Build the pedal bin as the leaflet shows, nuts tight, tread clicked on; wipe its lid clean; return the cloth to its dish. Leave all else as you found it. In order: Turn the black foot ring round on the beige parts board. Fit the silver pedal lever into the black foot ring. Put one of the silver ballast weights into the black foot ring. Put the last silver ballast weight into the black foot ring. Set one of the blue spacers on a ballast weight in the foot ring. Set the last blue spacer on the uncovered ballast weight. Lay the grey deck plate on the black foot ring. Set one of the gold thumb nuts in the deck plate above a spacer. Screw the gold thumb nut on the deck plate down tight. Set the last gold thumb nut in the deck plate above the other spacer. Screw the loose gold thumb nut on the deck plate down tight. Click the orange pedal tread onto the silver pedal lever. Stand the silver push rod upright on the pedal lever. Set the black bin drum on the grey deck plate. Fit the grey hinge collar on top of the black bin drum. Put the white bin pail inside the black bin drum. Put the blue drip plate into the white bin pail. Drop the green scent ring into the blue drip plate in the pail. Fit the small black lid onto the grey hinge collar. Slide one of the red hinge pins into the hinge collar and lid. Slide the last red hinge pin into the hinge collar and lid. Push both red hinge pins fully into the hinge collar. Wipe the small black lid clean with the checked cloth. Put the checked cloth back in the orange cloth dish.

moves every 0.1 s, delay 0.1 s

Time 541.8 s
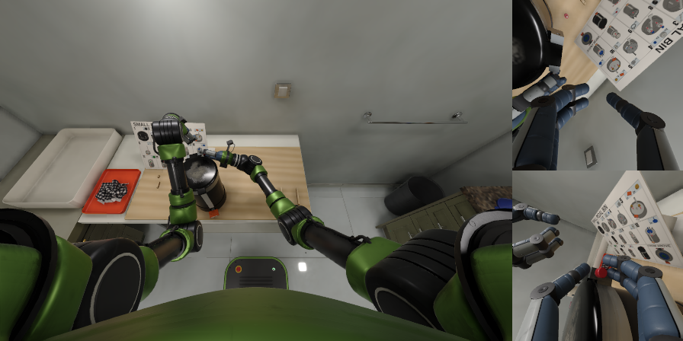C558 R440659373408515537530587540022t500480645i512518646m488521646e534643285 L427637382506588547444463574025t500521646i512480647m488480647e442650276 E500558

Rt500499500
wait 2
R508498498 L497500494499498500500
R515497497 L492502489498496500500
R524494496 L485503481496493500500
R528491495 L479505473495490499500
R525482496 L472507464493487498500
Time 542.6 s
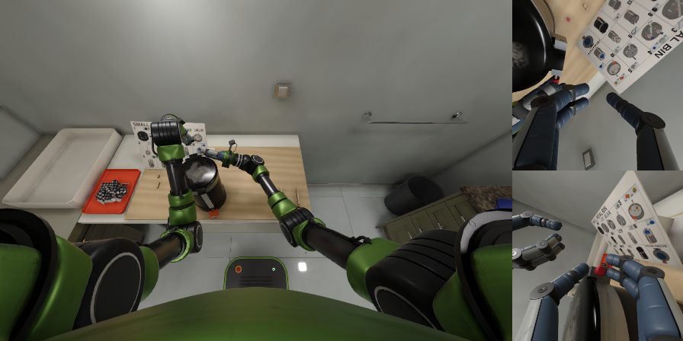C558 R443658373408515537530587540024t500479646i512520647m488520646e536645283 L424638380504589546442465573025t500521646i512480647m488480647e441650275 E500558

R518473496 L465509457492484498500
R510459498500500500500 L457511450490481498500
R504448498 L451512444488478498500
R501438499 L448513440487477498500
R500434498 L446514437486476497500
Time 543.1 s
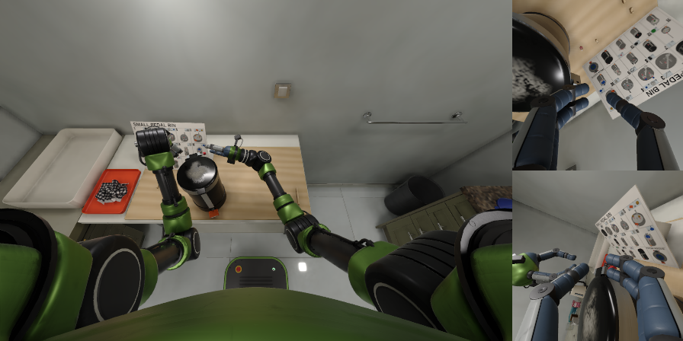C558 R449647372408515537530587540024t500479646i512520647m488520646e540647279 L410642363498593536426474562025t500521646i512480647m488480647e439652269 E500558

R501438498 L446514437487476497500
R501445498 L447513438487476497500
R501457498 L451512442487477498500
R501468499 L456511447488479498500
R501481499 L462510455490482499500
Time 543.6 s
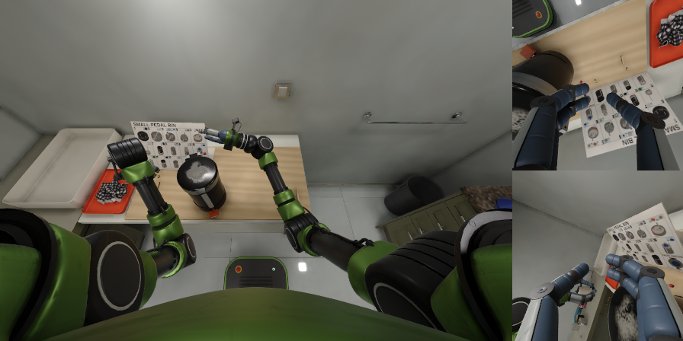C558 R449625372408516537531587540024t500479646i512520647m488520646e540647280 L389648339494598518409487539025t500521646i512480647m488480647e436653264 E500558

L469508463492486499500
L477505471494489499500
L484503479495492499500
L491501487
L496501493
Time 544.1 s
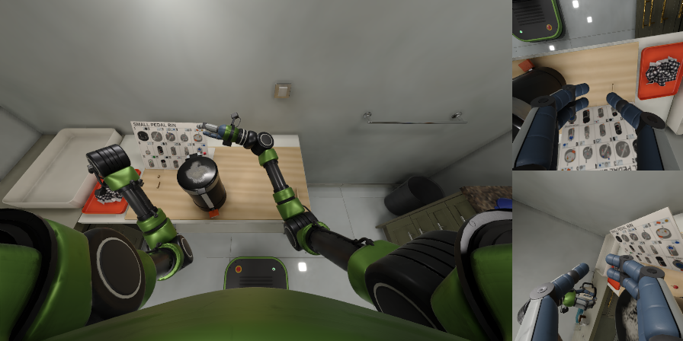C558 R449620372408515537531587540024t500479646i512520647m488520646e540646281 L377651325494600507403492522025t500521646i512480647m488480647e433653262 E500558

L499500497
hold
hold
hold
B500504500
B500510500
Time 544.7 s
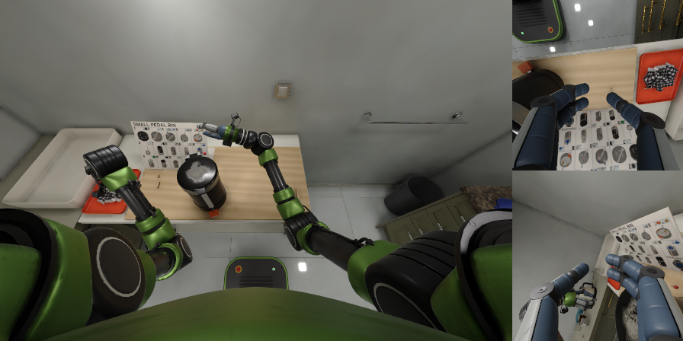C558 R449620372408515537530587540024t500479646i512520647m488520646e540646281 L375651324494600505402493520025t500521646i512480647m488480647e433653262 E500558

B500517500
B500524500
B500531500
B500537500
B501543500
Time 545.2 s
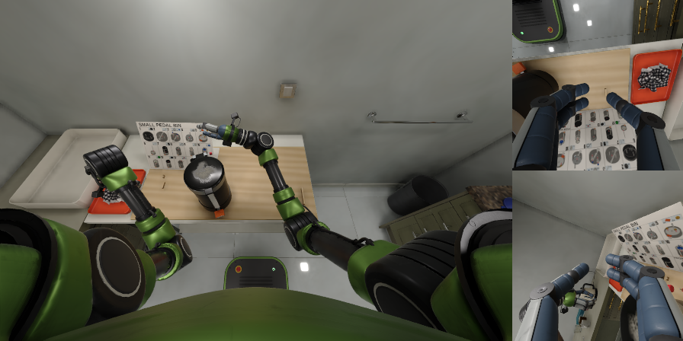C558 R449620372408515537530587540024t500479646i512520647m488520646e538646281 L375651324493600505402492520025t500521646i512480647m488480647e431653262 E500558

B501548500
B500552500
B500556500
B500560500
B501562500
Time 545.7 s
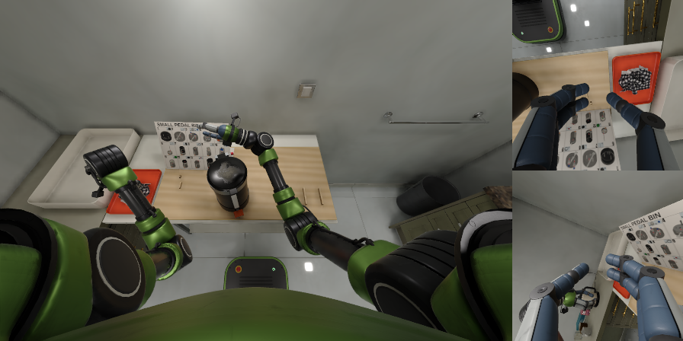C558 R449620372408515537530587540024t500479646i512520647m488520646e539646281 L375651324493600505402493520025t500521646i512480647m488480647e432653262 E500558

B501563500
B501564500
B500564500
B500564499
B500562500
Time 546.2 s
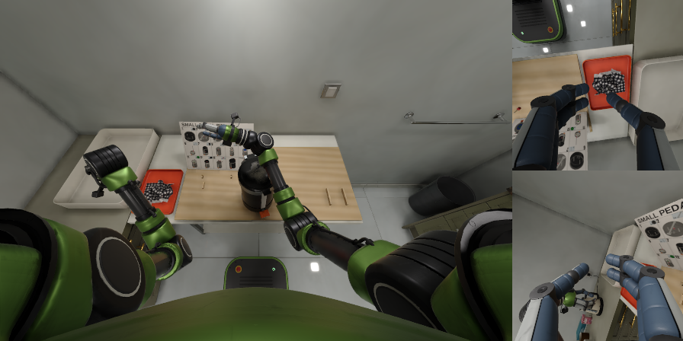C558 R449620372408515537530587540024t500479646i512520647m488520646e540646281 L375651324494600505402493520025t500521646i512480647m488480647e433653262 E500558

B500560500
B500556500
B501552500
B501548500
B500543500
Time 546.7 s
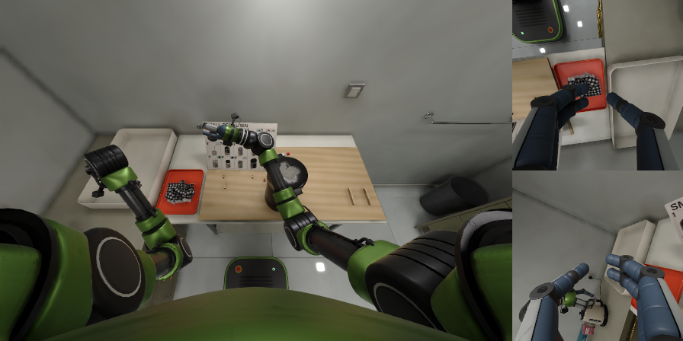C558 R450620372408515537531587540024t500479646i512520647m488520646e541646281 L376652324494600505402493520025t500521646i512480647m488480647e434653263 E500558

B500537500
B500531500
B500524500
B500517500
B500510500
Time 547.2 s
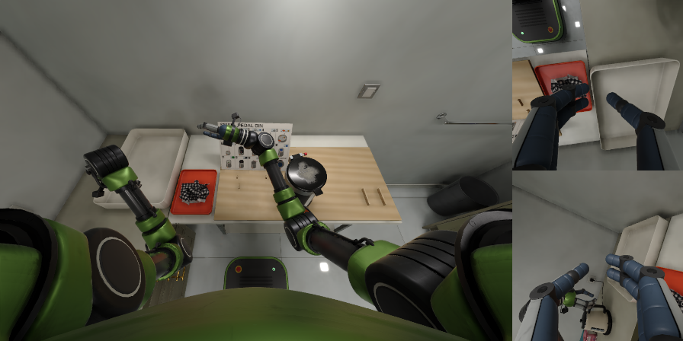C558 R450620372408515537531587540024t500479646i512520647m488520646e541646281 L376651324494600505402493520025t500521646i512480647m488480647e434653262 E500558

hold
hold
hold
hold
hold
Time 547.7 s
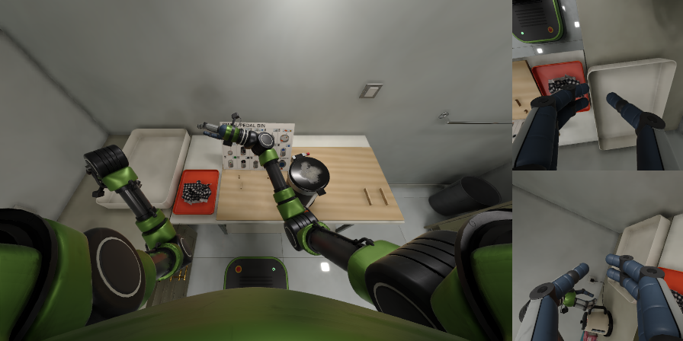C558 R450620372408515537530587540024t500479646i512520647m488520646e539646281 L376651324493600505402493520025t500521646i512480647m488480647e433653262 E500558

R500504503505501496500t500499500i500501500m500501500
R502509509510503491500
R504516517518506485500
R506521522524507480500
R507525526529507476500
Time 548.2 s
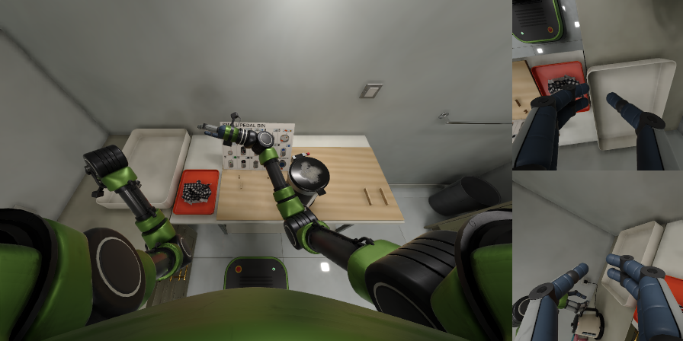C558 R450623375411519541538580546026t500478646i512521647m488521646e540646282 L375651324494600505402493520025t500521646i512480647m488480647e433653263 E500558

R508528527531506473500
R509529526532505472500
R510529525532503471500
R512531523531500470500
R514532522530498470500
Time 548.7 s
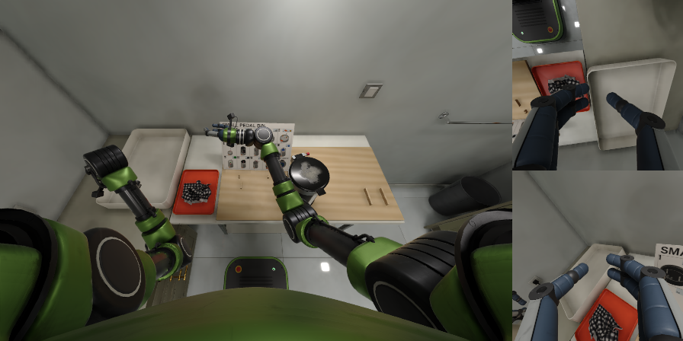C558 R452634386423527557563539567026t500478646i512521647m488521646e539643287 L375651324494600505402493520025t500521646i512480647m488480647e433653262 E500558

R515534520530496469500
R516536517529493469500
R517538515528491469500
R519539513526489468500
R521540511525486468500
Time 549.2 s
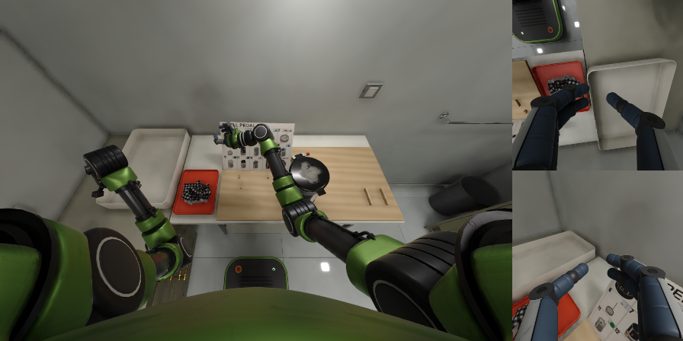C558 R458648394431532565563482575026t500478646i512521647m488521646e538641291 L375651324494600505402493520025t500521646i512480647m488480647e433653262 E500558

R522540509523484467500
R525540507521482467500
R527540505519481467500
R530541502517479467500
R532541499514477467500
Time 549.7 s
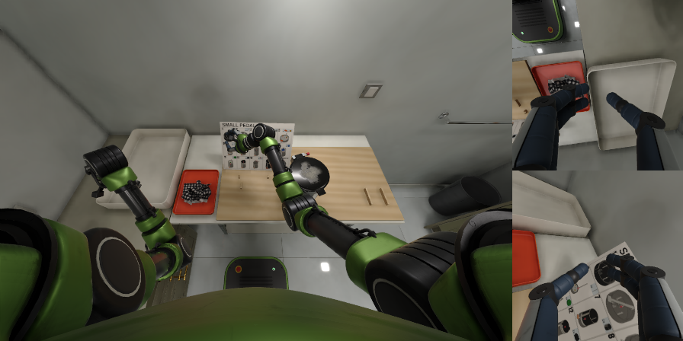C558 R466664398433541562529437572026t500478646i512521647m488521646e538638295 L375651323494600505402493520025t500521646i512480647m488480647e433653262 E500558

R535540497511476466500
R539539495509475466500
R543537493506474466500
R546535491504473467500
R550532488500472467500
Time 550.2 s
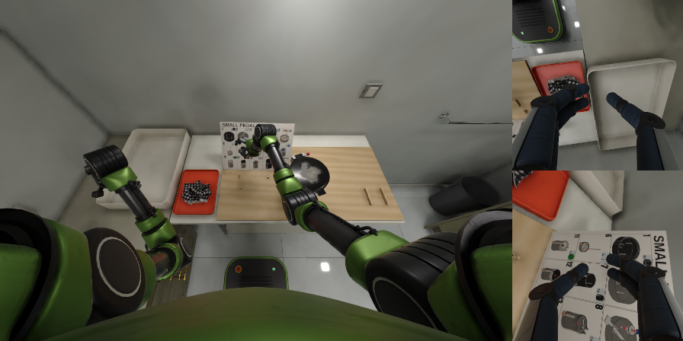C558 R480681397437561549474425561026t500478646i512521647m488521646e538636298 L375651323494600505402493520025t500521646i512480647m488480647e433653262 E500558

R553530486498472467500
R556527485495473467500
R559526483492473467500
R562524481489474467500
R564521480486474468500
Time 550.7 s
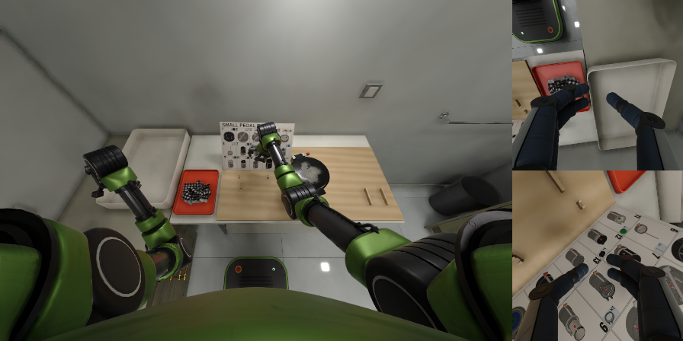C558 R501693392456586526426449543026t500478646i512521647m488521646e538633302 L375651323494600505402493520025t500521646i512480647m488480647e433653262 E500558

R565516479484476469500
R564512479483478470500
R558507480484481473500
R550504482485484477500
R538501485488488482500
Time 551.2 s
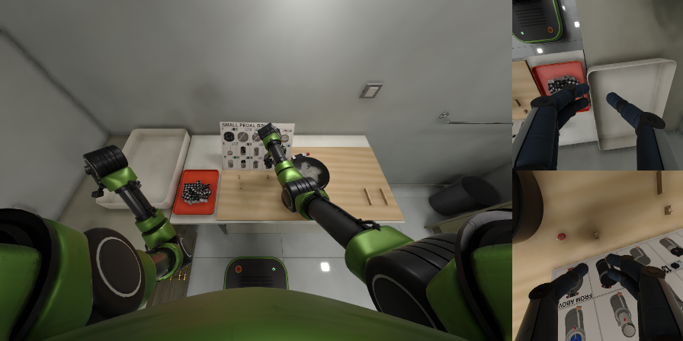C558 R526701384490600497402491520026t500478646i512521647m488521646e538629306 L375651323494600505402493520025t500521646i512480647m488480647e433653262 E500558

R528500489491492487500
R517500493495495492500
hold
hold
hold
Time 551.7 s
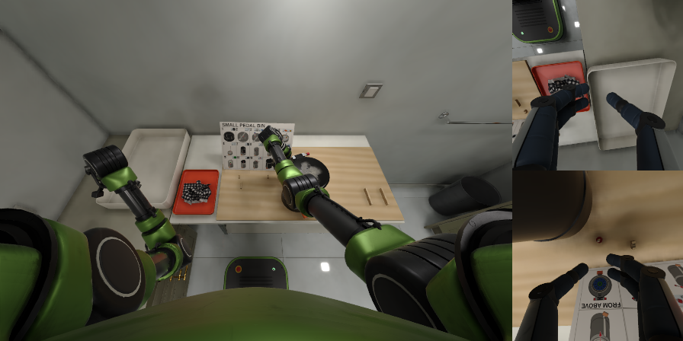C558 R537701380509599486401510509026t500478646i512521647m488521646e538627308 L375651323494600505402493520025t500521646i512480647m488480647e433653262 E500558

hold
R501504494
R501510489
R501518482
R502524479
R502528481
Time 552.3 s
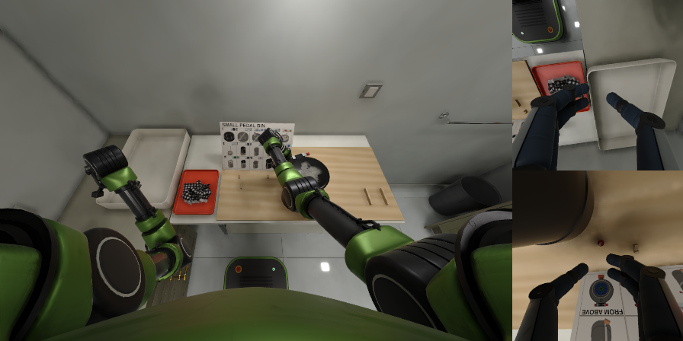C558 R537704377509598485401511508026t500478646i512521647m488521646e538629306 L375651323494600505402493520025t500521646i512480647m488480647e433653262 E500558

R502529486
R501526492
R501522496
R501514498
hold
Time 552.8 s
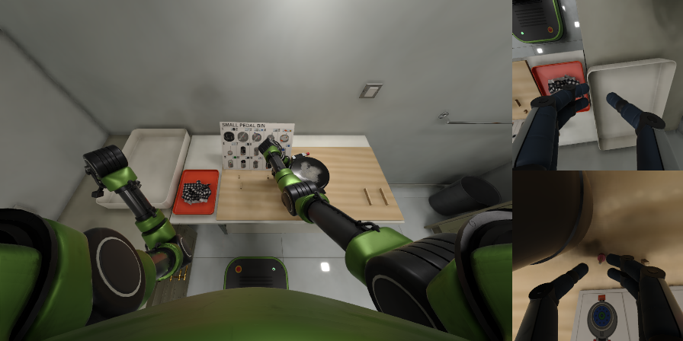C558 R537714373509598485401511508026t500478646i512521647m488521646e538631304 L375651324494600505402493520025t500521646i512480647m488480647e433653262 E500558

hold
R501500498
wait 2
Rt500504500i500496500m500496500
Rt500505500i500495500m500495500
Rt500505500i500495500
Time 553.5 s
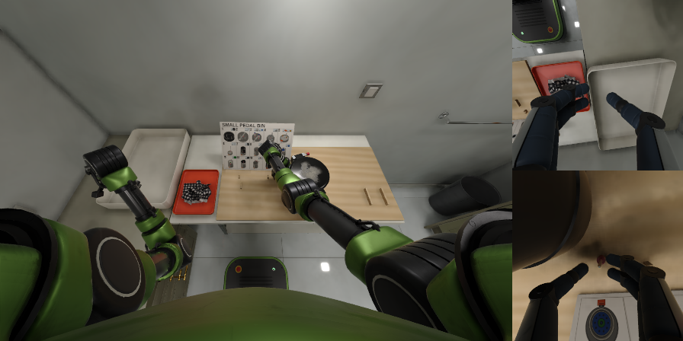C558 R537717373509599486401511508025t500479646i512520647m488521646e538630305 L375651323494600505402493520025t500521646i512480647m488480647e433653262 E500558

Rt500505500i500495500m500495500
Rt500505500i500495500m500495500
Rt500505500i500495500m500495500
Rt500505500i500495500m500495500
Rt500505500i500495500m500495500
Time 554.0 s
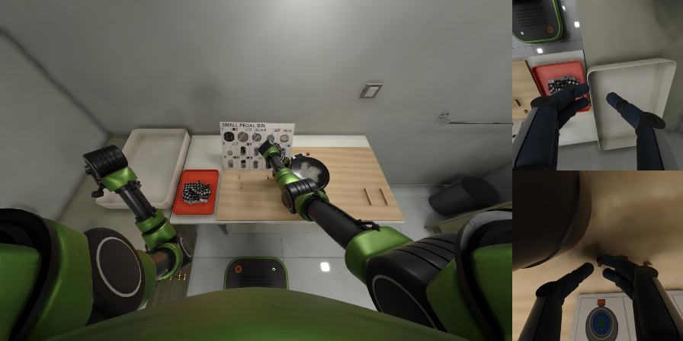C558 R537716373509599486401511508010t500486646i512513647m488513647e538630305 L375651323494600505402493520025t500521646i512480647m488480647e433653262 E500558

Rt500505500i500495500m500495500
Rt500505500i500495500m500495500
Rt500504500i500495500m500495500
Rt500502499i500498499m500499499
Rt500505497i500495497m500498498
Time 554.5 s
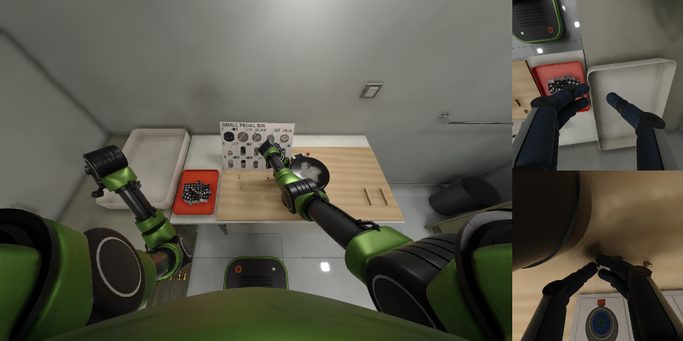C558 R537716373509599486401511508000t500493646i512508647m488507647e538630305 L375651323494600505402493520025t500521646i512480647m488480647e433653262 E500558

Rm500498498
Rt500506497i500493497m500496499
Rt500506498
hold
R501498498 L502499499i500499500m500499500
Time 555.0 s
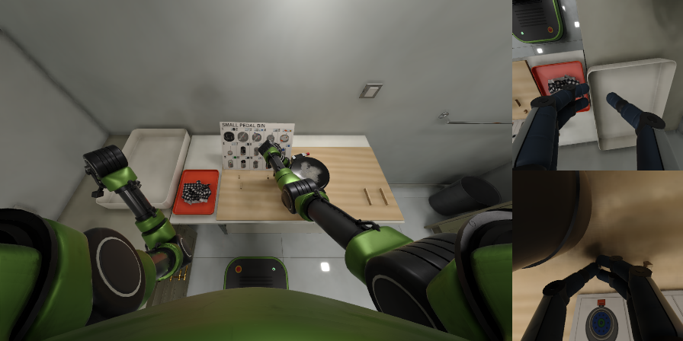C558 R537716373509599486401511508000t500495644i512507646m488504645e538630305 L375651323494600505402493520025t500521646i512480647m488480647e433653262 E500558

R501492498 L507500501502502498500
R501484498 L513500505503505494500
R499475499500500502500 L523501509506509490500
R495470499499499504500 L532502514509512485500
R485471500499497510500 L543504519512516481500
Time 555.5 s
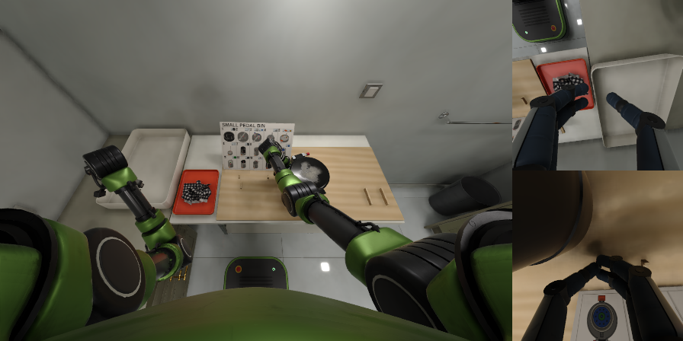C558 R537713373509599486401510508000t500495645i512507647m488504646e538632303 L378652325499600508403497524025t500521646i512479647m488479647e433653262 E500558

R474475501498494516500 L551505523514520476500
R462477502498491525500 L558506526516522473500
R451476503499487531500 L561507528517524471500
R445470503500484536500 L563507530517524470500
R441464502502481538500 L564507531516524469500
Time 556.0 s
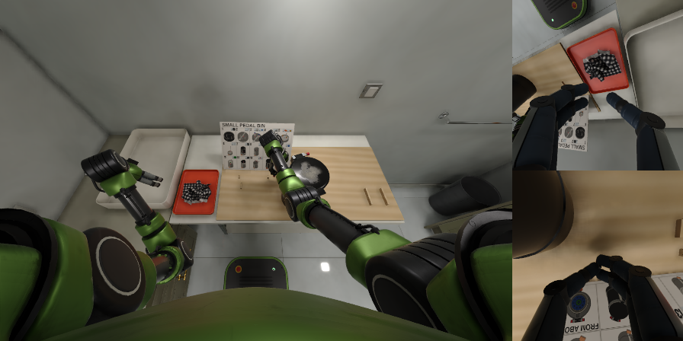C558 R526703373487598483401487500000t500495645i512507647m488504646e539635300 L398654335532592521415518549025t500521646i512479647m488479647e434654259 E500558

R442457501503479538500t500506497i500493497m500497498 L565508531514524468500
R443452499505478538500t500507497i500492497m500496498 L566508532511524466500
R446446497507477537500 L566509533507524465500
R450442495509476537500 L566509533504524465500
R456439492511476535500 L566509534501524465500
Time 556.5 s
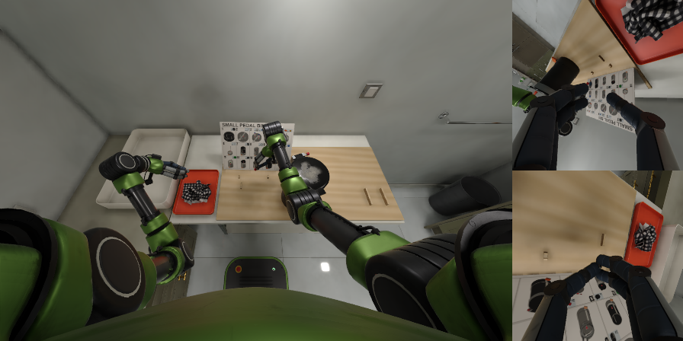C558 R502687374447582477423443473000t500495645i512507647m488504645e541637298 L424657348573566517448538577025t500521646i512479647m488479647e434654260 E500558

R461439490512477533500 L566509533500524465500
R469444488512480529500 L565508533499523466500
R475451488510482524500 L562508531498522468500
R482462490508486518500 L556508528498519472500
R488472493506490513500 L548507524498517476500
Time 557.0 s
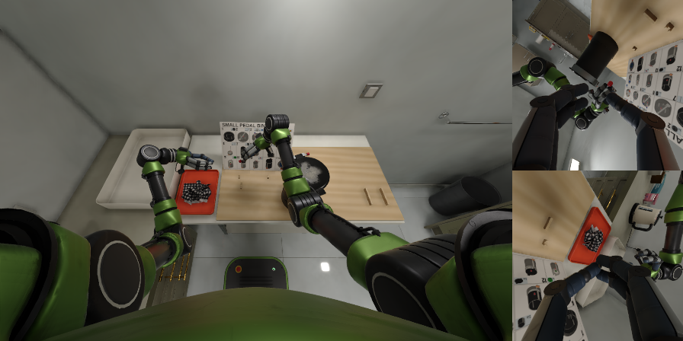C558 R486664370425559469463424446000t500496645i512507647m488504645e542638296 L449660360596526489496551586025t500521646i512479647m488479647e432650273 E500558

R493482495 L538505518499512481500
R497490497502497505500 L528503513499509486500
hold
L509500502
hold
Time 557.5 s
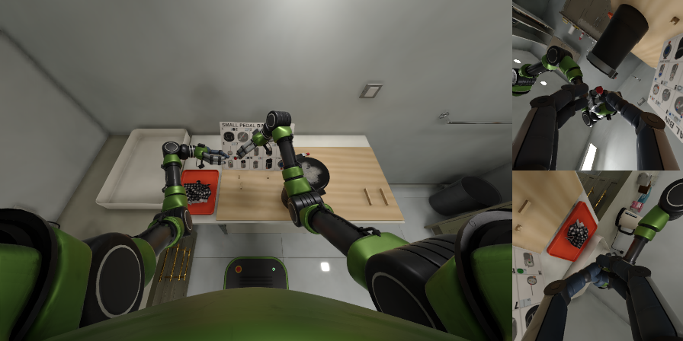C558 R483657368422552464478424439000t500495645i512507647m488504645e542638296 L463661367596500471525550583025t500521646i512479647m488479647e432644285 E500558

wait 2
R501500499
hold
L501500500
R501500499
hold
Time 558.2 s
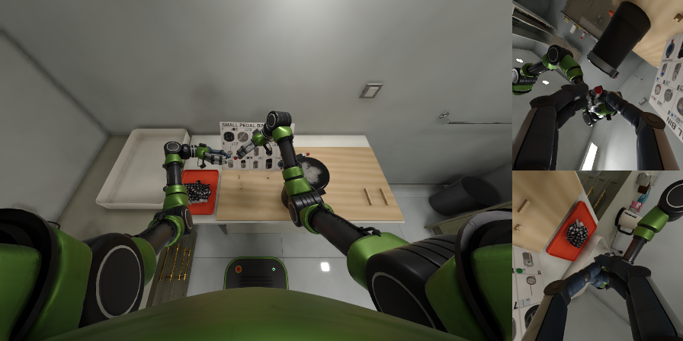C558 R483657368422551464478424439000t500495645i512507647m488504645e543638296 L464661367596499471525550583025t500521646i512479647m488479647e432644286 E500558

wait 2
L507499498501502499500
L513499497502504497500
L520499496504505496500
L524499495504506495500
L524499495504506495500
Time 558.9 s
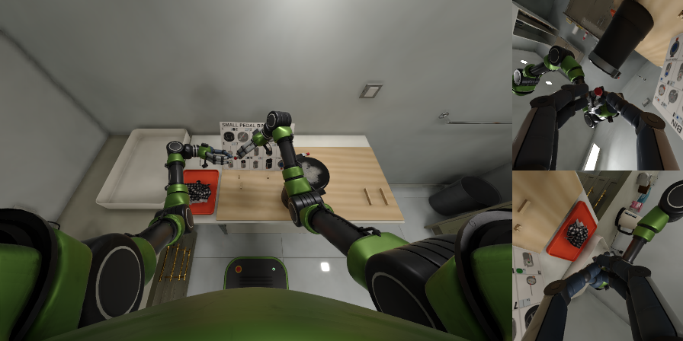C558 R483657369422551464478424439000t500495645i512507647m488504645e543638296 L467661367595498468529548583025t500521646i512479647m488479647e433644287 E500558

L521498495504505496500
L514499496
hold
hold
L502499499
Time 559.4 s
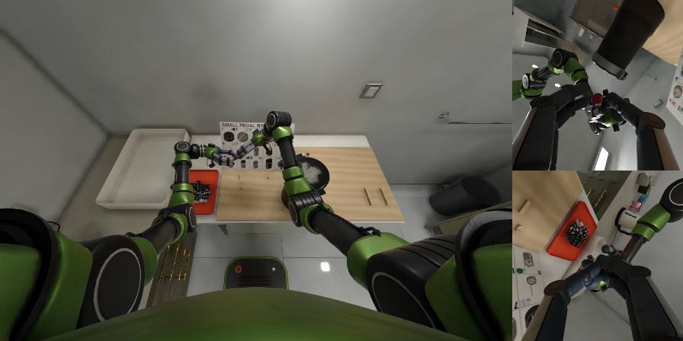C558 R483657369422551464478424439000t500495645i512507647m488504645e542638296 L474661366593495462536542583025t500521646i512479647m488479647e435643288 E500558

L501499499
hold
Lt500494500i500505500m500505500
Li500506500m500506500
Lt500493500
Lt500493500i500506500m500506500
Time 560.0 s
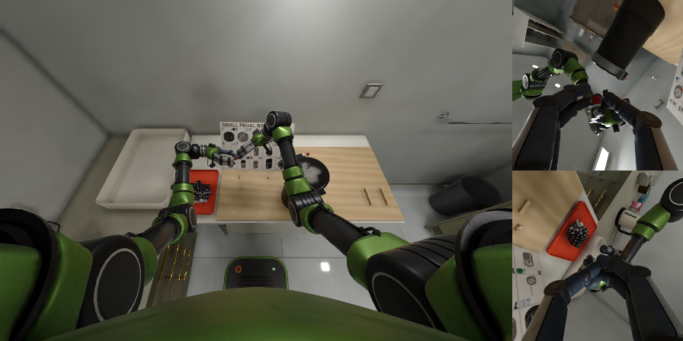C558 R483657369422551464478424439000t500496645i512507647m488504645e542638296 L474661366593495462536542583017t500517646i512483647m488483647e435643288 E500558

Lt500493500i500506500m500506500
Lt500493500i500506500m500506500
Lt500499499i500506499m500501499
Li500506500
Li500506500
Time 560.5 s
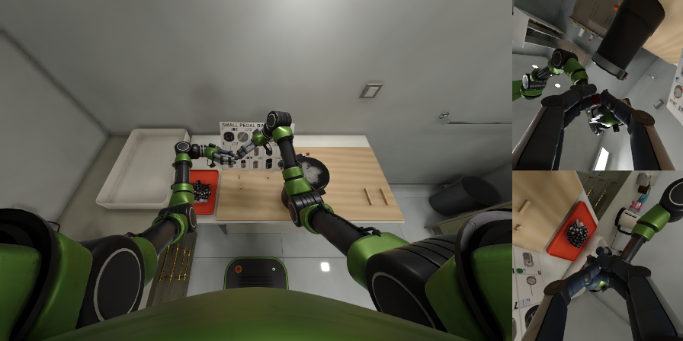C558 R483657369422551464478424439000t500495645i512507647m488504645e543638296 L474661366593495462536542583006t500512647i512491647m488486648e435643288 E500558

Lt500495498i500501499m500504499
Lt500490497i500503498m500508498
Lt500486494i500506496m500511496
Lt500486494m500513495
Lt500488495m500514495
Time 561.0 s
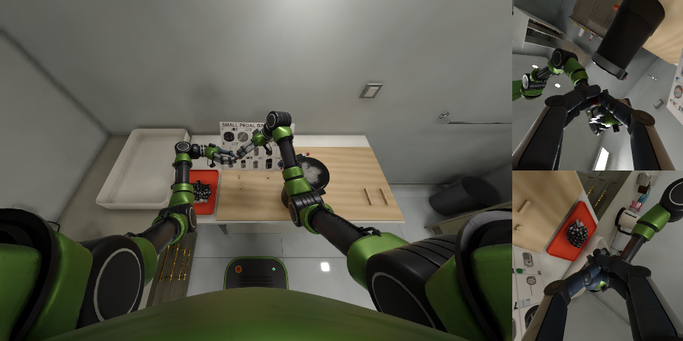C558 R483657368422551464478424439000t500495645i512507647m488504645e542638296 L474661366593495462536542583000t500509645i512497644m488486647e435643288 E500558

Lt500489495
Lm500515494
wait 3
Lt500492497m500511496
Lt500497499i500501500m500504499
Lt500501500i500499500m500499500
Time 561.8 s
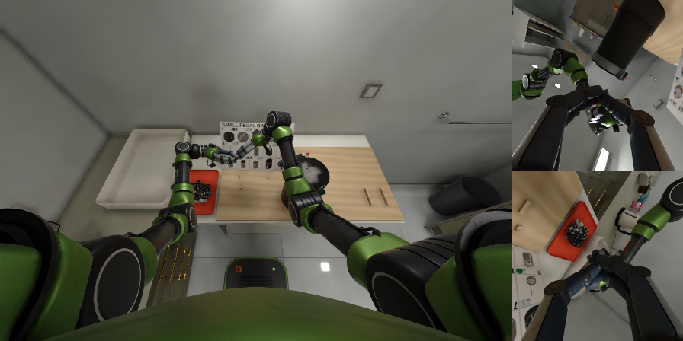C558 R483657368422551464478424439000t500495645i512507647m488504645e542638296 L474661366593495462536542583000t500508645i512498644m488485647e435643288 E500558

Lt500502500i500497500m500498500
Lt500503500i500496500m500497500
Lt500504499i500495500m500496499
Lt500512500i500486502m500491499
Lt500510500i500486502m500495499
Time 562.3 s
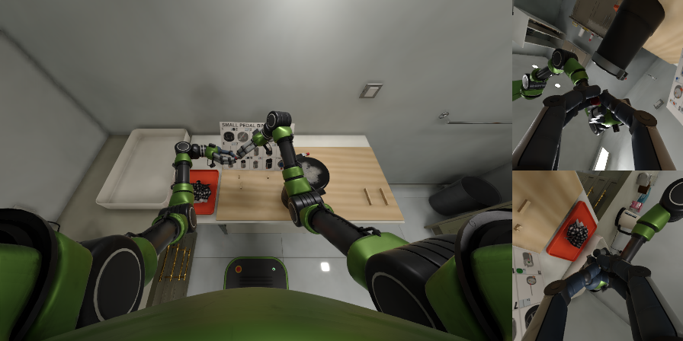C558 R483657369422551464478424439000t500496645i512507647m488504645e543638296 L474661366593495462536542583006t500512645i512495644m488482648e435643288 E500558

Li500488502m500498499
Li500493501
Lm500502500
hold
hold
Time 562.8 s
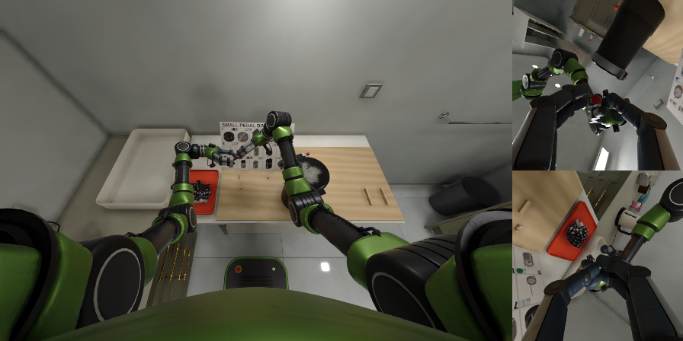C558 R483657369422551464478424439000t500496645i512507647m488504645e543638296 L474661366593495462536542583026t500522645i512480646m488479647e435643288 E500558

hold
L500499499
L496499501
L490500503500501500500
L483500506
L479500508
L479500508
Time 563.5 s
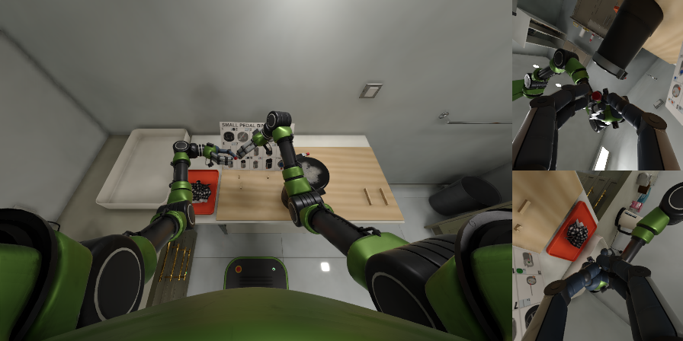C558 R483657369422551464478424439000t500496645i512507647m488504645e542638296 L471661367592495462537542583025t500522645i512480646m488479647e434642290 E500558

L482500506
L489500503
hold
hold
L500499499
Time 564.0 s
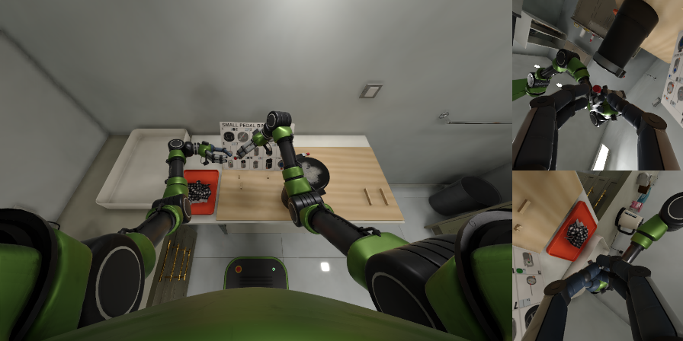C558 R483657368422551464478424439000t500496645i512507647m488504645e543638296 L465662369592495462537542583025t500522645i512480646m488479647e431639294 E500558

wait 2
L506499497501501500500
L512498495502502500500
L519498492502504500500
L522498491502504500500
L522498491502504500500
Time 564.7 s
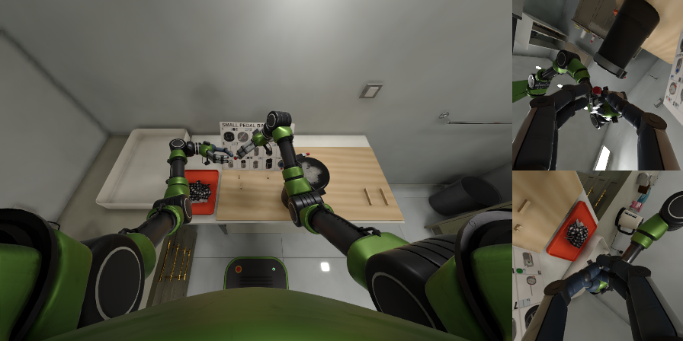C558 R483657368422551464478424439000t500496645i512507647m488504645e543638296 L467662369592495460538541583025t500522645i512480646m488479647e432639294 E500558

L519498492502504500500
hold
L507499496
hold
hold
